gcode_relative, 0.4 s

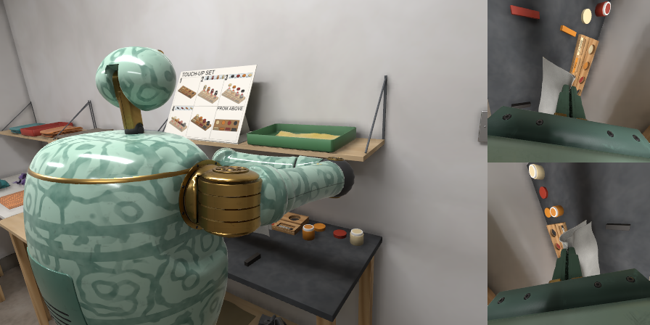R 442 -5 202, 62 0 -79, -79 1 -62, 2. L 439 180 201, 62 -1 -79, 79 0 62, 2. Base. Camera -307 -574 613, 74 61 -28, 61 -79 -9

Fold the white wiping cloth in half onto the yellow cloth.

T1 G91 G1 X10.0 Y-37.2 Z43.6 A-0.4 B-6.0 C-0.3 S0.0
T2 G91 G1 X10.0 Y-37.6 Z42.6 A0.2 B-6.2 C0.0 S0.0
